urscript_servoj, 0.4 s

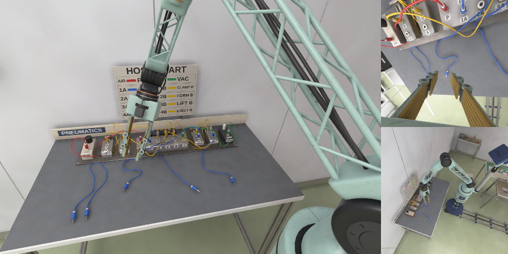R joints 63 45 106 39 43 17, 484 -581 137, 33 29 -90, -89 41 -20, 45. Torso joints 238. Base. Camera 434 107 721, -23 -80 -56, -97 25 5
servoj([1.1046, 0.7902, 1.8493, 0.6814, 0.7435, 0.2919])
rq_move(189)
set_torso([0.238])
set_base([0.000, 0.000, 0.0000])

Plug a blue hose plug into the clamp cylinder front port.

servoj([1.1186, 0.9657, 1.6694, 0.6852, 1.0670, 0.3532])
